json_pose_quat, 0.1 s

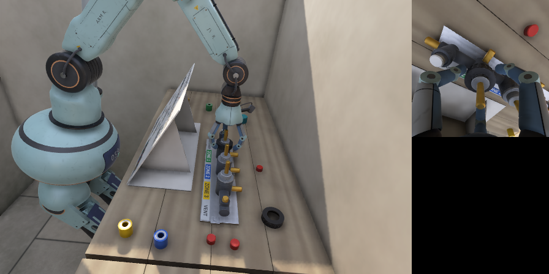R 446 -17 69, 0 0 -100, 3 -100 0, 61, tips 0 -37 146, 34 20 146, -33 20 146. Base. Camera 370 -713 521, 1 85 -53, 100 4 8
{"arm": {"position": [0.446, -0.017, 0.069], "rotation": [0.002, 1.000, 0.014, 0.002], "gripper": 0.061, "thumb": [0.000, -0.037, 0.146], "index": [0.034, 0.020, 0.146], "middle": [-0.033, 0.020, 0.146]}, "base": [0.000, 0.000, 0.000]}

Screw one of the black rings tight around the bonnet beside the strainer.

{"arm": {"rotation": [0.000, 0.970, 0.242, 0.000], "gripper": 0.060, "index": [0.034, 0.019, 0.146], "middle": [-0.032, 0.019, 0.146]}}
